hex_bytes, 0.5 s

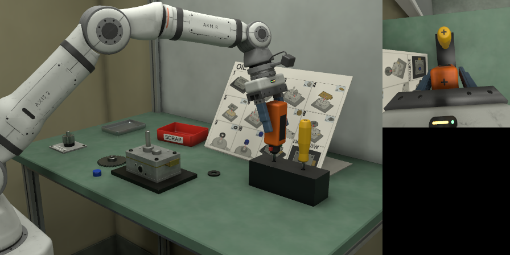R 206 322 1092, 24 94 -23, -69 0 -72, 60. Camera 491, -1 29 96, 100 2 0

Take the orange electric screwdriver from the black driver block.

8308008507F37F77FED0B
